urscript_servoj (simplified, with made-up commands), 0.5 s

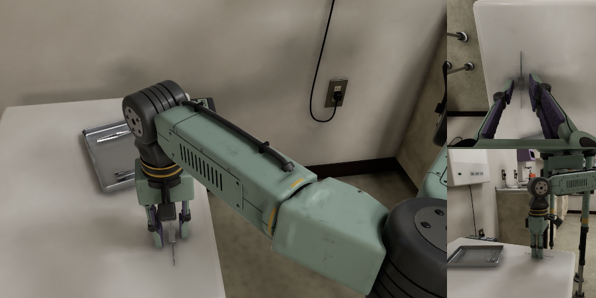R joints -51 99 91 110 -99 -86 32, 696 -35 720, 0 0 -100, 100 -1 0, 30. Torso joints 507. Camera 683 414 1277, -13 -75 -65, -99 16 1
servoj([-0.8870, 1.7320, 1.5804, 1.9121, -1.7215, -1.5070, 0.5571])
rq_move(192)
set_torso([0.507])

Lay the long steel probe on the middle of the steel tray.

servoj([-0.8877, 1.7297, 1.5832, 1.9131, -1.7167, -1.5051, 0.5564])
rq_move(255)
